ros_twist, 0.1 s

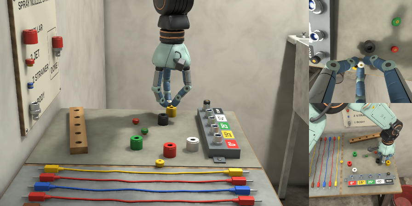R 386 -358 52, 0 0 -100, 99 -12 0, 12, tips 0 -12 147, 13 7 146, -14 8 146. Camera 229 575 373, 19 -92 -33, -98 -21 2

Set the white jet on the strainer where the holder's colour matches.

twist: {linear: {x: -0.198, y: 0.035, z: 0.046}, angular: {x: 0.01, y: 0.03, z: 0.28}}
gripper: {position: 0.000}
thumb: {thumb_x: 0.000, thumb_y: 0.000, thumb_z: 0.000}
index: {index_x: 0.000, index_y: 0.000, index_z: 0.000}
middle: {middle_x: 0.000, middle_y: 0.000, middle_z: 0.000}
